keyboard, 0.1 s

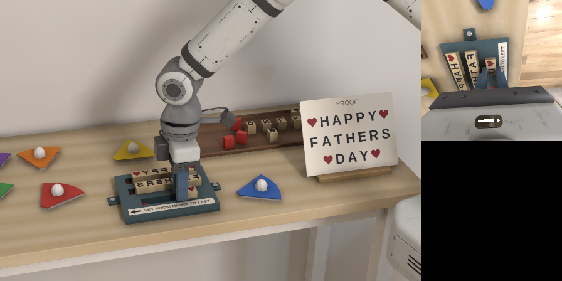R -48 711 1049, -1 100 0, 26 1 -96, 19. Base. Camera 743, 1 50 87, 100 -1 0

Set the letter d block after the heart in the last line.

> f1 z10
